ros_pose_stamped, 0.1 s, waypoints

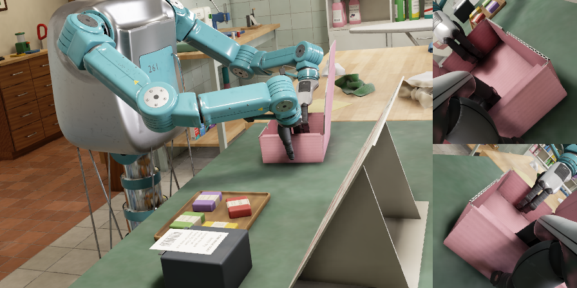R 530 -95 31, 0 8 -100, -7 99 8, 4, tips 16 40 122, 22 58 125, 5 59 124. L 505 137 33, -1 5 -100, -11 99 5, 26, tips 15 -26 125, 21 -67 125, 4 -67 125. Base. Camera 933 -1423 501, -40 87 -29, 92 38 -13
right_pose: {position: {x: 0.5296, y: -0.0948, z: 0.0309}, orientation: {x: 0.034, y: -0.999, z: -0.042, w: 0.000}}
right_gripper: {position: 0.0038}
right_thumb: {thumb_x: 0.0157, thumb_y: 0.0399, thumb_z: 0.1221}
right_index: {index_x: 0.0224, index_y: 0.0578, index_z: 0.1246}
right_middle: {middle_x: 0.0045, middle_y: 0.0595, middle_z: 0.1238}
left_pose: {position: {x: 0.5046, y: 0.1372, z: 0.0326}, orientation: {x: 0.056, y: -0.998, z: -0.027, w: 0.001}}
left_gripper: {position: 0.0264}
left_thumb: {thumb_x: 0.0153, thumb_y: -0.0259, thumb_z: 0.1246}
left_index: {index_x: 0.0210, index_y: -0.0671, index_z: 0.1251}
left_middle: {middle_x: 0.0043, middle_y: -0.0674, middle_z: 0.1251}
base: {forward: 0.0000, left: 0.0000, turn_left: 0.000}

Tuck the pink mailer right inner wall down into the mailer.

right_pose: {position: {x: 0.5293, y: -0.0941, z: 0.0317}, orientation: {x: 0.034, y: -0.999, z: -0.005, w: 0.001}}
right_gripper: {position: 0.0000}
right_thumb: {thumb_x: 0.0168, thumb_y: 0.0554, thumb_z: 0.1159}
right_index: {index_x: 0.0205, index_y: 0.0428, index_z: 0.1182}
right_middle: {middle_x: 0.0046, middle_y: 0.0507, middle_z: 0.1191}
left_pose: {position: {x: 0.5020, y: 0.1406, z: 0.0453}, orientation: {x: 0.037, y: -0.999, z: -0.030, w: 0.001}}
left_gripper: {position: 0.0258}
left_thumb: {thumb_x: 0.0154, thumb_y: -0.0252, thumb_z: 0.1239}
left_index: {index_x: 0.0221, index_y: -0.0665, index_z: 0.1251}
left_middle: {middle_x: 0.0044, middle_y: -0.0660, middle_z: 0.1242}
